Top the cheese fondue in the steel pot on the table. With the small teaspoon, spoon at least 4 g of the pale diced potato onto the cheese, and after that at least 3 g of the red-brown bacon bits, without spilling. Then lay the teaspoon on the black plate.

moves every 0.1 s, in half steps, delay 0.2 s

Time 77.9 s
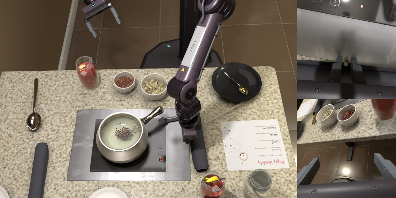C555 R441774529543560433411540479110e432728647 L520800411502600500493500600017e543691471

hold
hold
hold
hold
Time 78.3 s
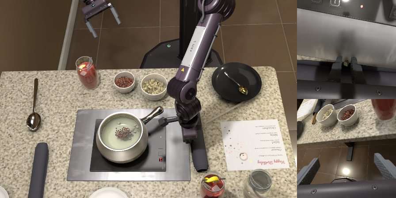C555 R441774529543560433411540479110e432728647 L520800411502600500493500600017e543691471

hold
hold
hold
hold
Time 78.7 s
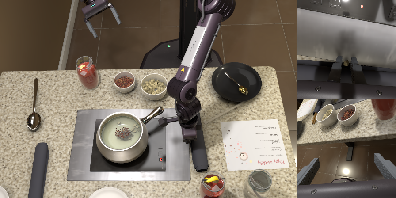C555 R441774529543560433411540479110e432728647 L520800411502600500493500600017e543691471

hold
hold
hold
hold
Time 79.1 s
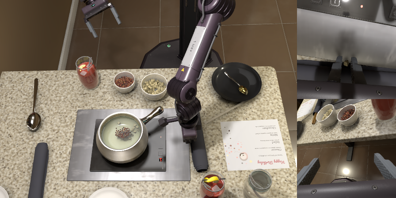C555 R441774529543560433411540479110e432728647 L520800411502600500493500600017e543691471

hold
hold
hold
hold
